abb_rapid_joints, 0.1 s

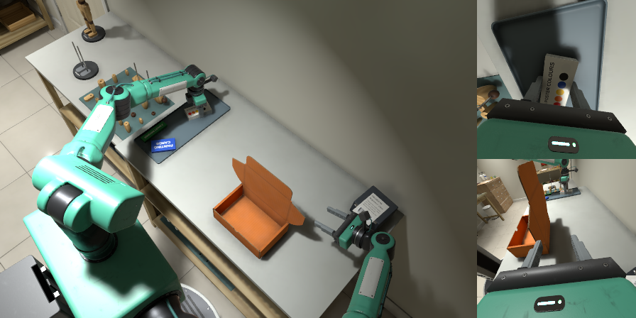R joints 61 38 -73 63 142 -72 -96, 671 -159 168, -15 93 -35, 99 15 -1, 60. L joints 64 49 -79 45 84 -71 -18, 673 587 21, 0 0 -100, -23 -97 0, 54. Torso joints 715. Base. Camera 88 -427 1380, 35 43 -83, 79 -62 0
T_ROB_R: MoveAbsJ [60.9,38.0,-72.6,63.4,142.4,-72.2,-95.5], vmax, fine, tool0;
T_ROB_R: g_MoveTo 59.6;
T_ROB_L: MoveAbsJ [63.5,48.7,-79.4,44.7,84.3,-70.6,-17.7], vmax, fine, tool0;
T_ROB_L: g_MoveTo 54.3;
Set_torso [715.0];
Set_base [0.0,0.0,0.0];

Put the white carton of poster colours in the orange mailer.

T_ROB_R: MoveAbsJ [60.9,38.1,-72.6,63.6,142.4,-72.2,-95.5], vmax, fine, tool0;
T_ROB_L: MoveAbsJ [66.3,50.8,-81.8,48.1,85.5,-72.0,-16.0], vmax, fine, tool0;
T_ROB_L: g_MoveTo 49.6;
Set_base [0.1,0.0,0.0];
